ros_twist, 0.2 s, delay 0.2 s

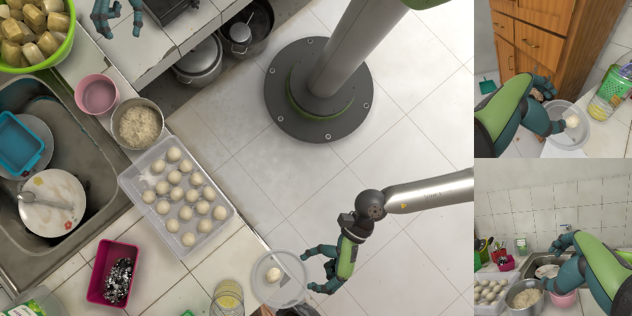R 571 -384 242, 65 56 -51, 75 -39 53, 50, tips 15 15 124, 24 79 125, 6 79 125, -10 40 66, -22 39 60. L 695 309 118, 71 -35 -62, -54 -82 -16, 52, tips 15 -13 124, 24 -80 125, 6 -81 125, -10 -41 66, -22 -39 59. Camera 689 67 1045, -9 -8 -99, -66 75 0

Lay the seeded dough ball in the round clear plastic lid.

right_twist: {linear: {x: 0.000, y: 0.000, z: 0.000}, angular: {x: 0.00, y: 0.00, z: 0.00}}
right_gripper: {position: 0.050}
right_thumb: {thumb_x: 0.000, thumb_y: 0.000, thumb_z: 0.000}
right_index: {index_x: 0.000, index_y: 0.000, index_z: 0.000}
right_middle: {middle_x: 0.000, middle_y: 0.000, middle_z: 0.000}
right_ring: {ring_x: 0.000, ring_y: 0.000, ring_z: 0.000}
right_little: {little_x: 0.000, little_y: 0.000, little_z: 0.000}
left_twist: {linear: {x: -0.007, y: 0.003, z: 0.003}, angular: {x: 0.00, y: 0.00, z: 0.00}}
left_gripper: {position: 0.052}
left_thumb: {thumb_x: 0.000, thumb_y: 0.000, thumb_z: 0.000}
left_index: {index_x: 0.000, index_y: 0.000, index_z: 0.000}
left_middle: {middle_x: 0.000, middle_y: 0.000, middle_z: 0.000}
left_ring: {ring_x: 0.000, ring_y: 0.000, ring_z: 0.000}
left_little: {little_x: 0.000, little_y: 0.000, little_z: 0.000}
